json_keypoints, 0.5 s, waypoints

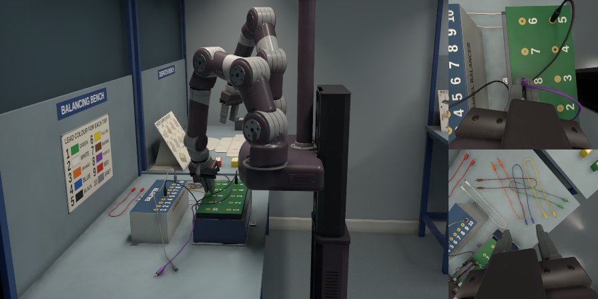R 242 -452 330, 21 -14 -97, -57 -82 -1, 50. L 271 -96 142, -12 -45 -89, -97 25 0, 10. Base. Camera 9 1536 696, 12 -96 -24, -99 -12 -2
{"right": {"points": [216.9, -435.6, 446.2, 262.1, -423.9, 330.3, 222.0, -481.0, 329.8]}, "left": {"points": [285.2, -42.7, 248.9, 256.5, -92.5, 142.5, 285.6, -100.2, 142.5]}, "base": [0.0, 0.0, 0.000]}

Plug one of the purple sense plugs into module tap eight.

{"right": {"points": [216.1, -435.7, 446.5, 261.2, -423.4, 330.6, 221.4, -480.8, 330.0]}, "left": {"points": [276.4, -37.0, 259.8, 252.6, -88.2, 153.4, 272.1, -93.4, 153.4]}, "base": [0.0, 0.1, 0.000]}
